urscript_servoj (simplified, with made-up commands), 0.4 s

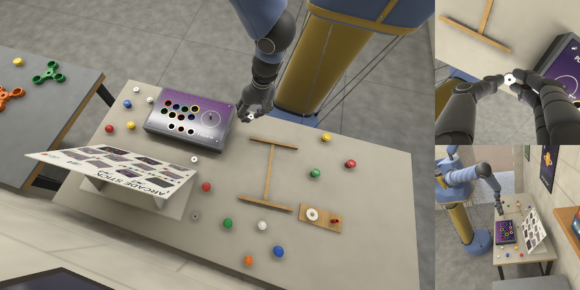R joints 115 33 -146 130 -45 -8 -128, 547 -228 110, 0 0 -100, 52 -85 0, 12, tips 0 -17 175, 15 19 178, -15 15 177. Torso joints 816. Base. Camera 971 -183 765, -36 -17 -92, -40 92 -1
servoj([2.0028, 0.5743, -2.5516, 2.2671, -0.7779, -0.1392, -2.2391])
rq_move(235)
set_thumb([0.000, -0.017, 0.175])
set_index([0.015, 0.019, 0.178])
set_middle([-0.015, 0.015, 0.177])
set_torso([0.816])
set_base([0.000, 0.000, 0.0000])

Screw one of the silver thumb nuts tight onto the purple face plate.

servoj([1.9995, 0.8026, -2.5521, 2.2962, -0.8816, -0.1737, -2.6697])
rq_move(255)
set_thumb([0.000, -0.012, 0.173])
set_index([0.015, 0.012, 0.175])
set_middle([-0.015, 0.013, 0.176])
set_base([0.000, 0.000, 0.0001])
